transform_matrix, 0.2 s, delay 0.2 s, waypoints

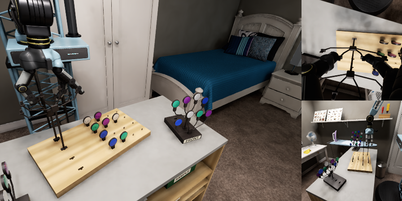R 494 -13 237, 1 -8 -100, -27 96 -8, 62, tips 0 -44 176, 30 115 165, 0 41 178, -30 114 165. Base. Camera 1136 -12 573, -70 50 -51, 53 84 9
matrix: -0.961 -0.275 0.009 0.494 -0.275 0.958 -0.078 -0.013 0.013 -0.077 -0.997 0.237; gripper: 0.062; thumb: 0.000 -0.044 0.176; index: 0.030 0.115 0.165; middle: 0.000 0.041 0.178; ring: -0.030 0.114 0.165
base: 0.000 0.000 0.000

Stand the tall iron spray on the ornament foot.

matrix: -0.961 -0.275 0.010 0.492 -0.275 0.958 -0.080 -0.006 0.012 -0.080 -0.997 0.300; gripper: 0.047; thumb: 0.000 -0.021 0.171; index: 0.030 0.102 0.173; middle: 0.000 0.007 0.169; ring: -0.030 0.103 0.173
